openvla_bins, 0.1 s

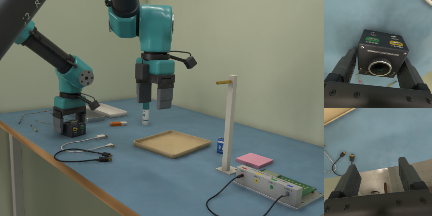R -20 -18 923, -4 98 21, 60 19 -77, 73. L -313 60 1258, -10 96 27, -62 15 -77, 78. Camera 1173, 4 -97 -22

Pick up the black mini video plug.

120 133 135 127 142 131 181 128 128 128 119 130 118 211
